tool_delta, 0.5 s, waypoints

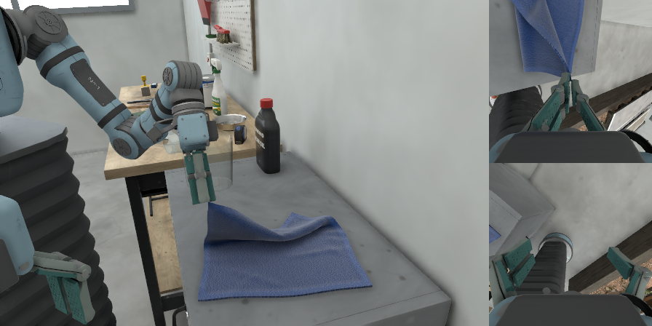R -210 265 200, 0 100 0, -49 0 -87, 120. L -95 324 593, 14 87 -48, 22 -50 -84, 2. Camera 1391, -2 41 91, 100 5 0

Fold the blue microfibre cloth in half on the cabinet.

R499499499 L500499499499500500503
